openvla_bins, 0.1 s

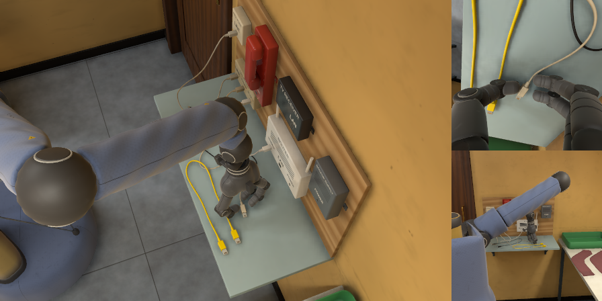R 45 148 1363, 8 60 79, 77 -54 33, 22, tips 0 -23 159, 15 20 161, -15 22 160. Base. Camera 1238, 0 -53 -85

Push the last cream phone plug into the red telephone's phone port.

127 129 130 128 128 130 39 128 128 128 128 129 128 128 128 128 128 128 128
